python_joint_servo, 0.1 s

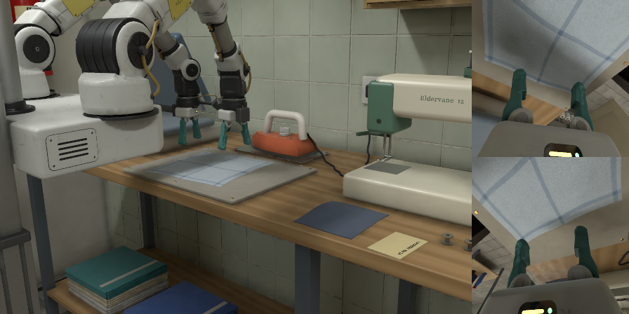R joints -13 52 8 86 -10 43 -58, 504 -25 98, -1 -1 -100, 99 -11 -1, 72. L joints 5 48 11 96 -14 37 -57, 496 146 92, 0 0 -100, -95 -33 0, 72. Torso joints 753. Camera -418 -912 395, 70 67 -25, 69 -73 -3
right.servo_j([-0.225, 0.911, 0.148, 1.505, -0.175, 0.748, -1.009])
right.gripper.move(0.072)
left.servo_j([0.083, 0.843, 0.198, 1.682, -0.248, 0.641, -0.988])
left.gripper.move(0.072)
torso.move(0.753)

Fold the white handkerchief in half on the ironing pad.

right.servo_j([-0.232, 1.008, 0.183, 1.417, -0.240, 0.730, -1.155])
left.servo_j([0.115, 0.900, 0.225, 1.658, -0.306, 0.619, -1.134])
